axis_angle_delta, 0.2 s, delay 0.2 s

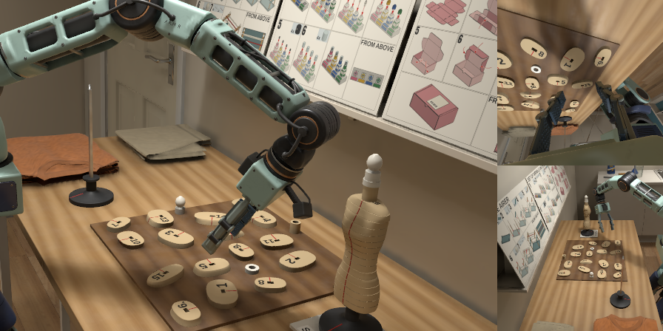R 399 -329 147, -24 49 -84, -87 -50 -4, 71. Base. Camera -115 -1189 634, 51 79 -33, 85 -52 7

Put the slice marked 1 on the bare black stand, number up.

position: -0.7 -0.8 -2.2; rotation: 0.08 0.00 -1.00 31.2
base: 0.0 0.0 0.0
